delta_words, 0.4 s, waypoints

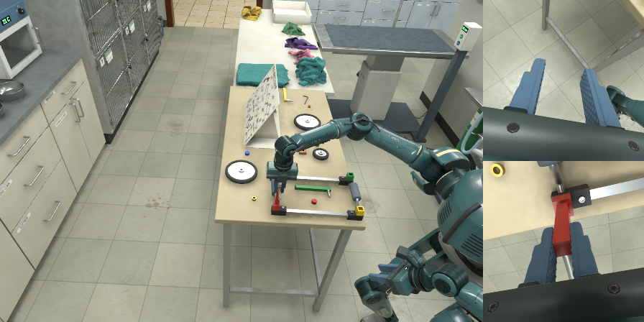R 179 922 899, 0 100 0, 100 0 -4, 15. L 431 868 520, -43 74 52, 77 0 64, 38. Base. Camera 1882, 2 66 75, 100 -4 0

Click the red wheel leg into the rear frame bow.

R down 10 close 15 L down 1 tipaway 0 B500500500
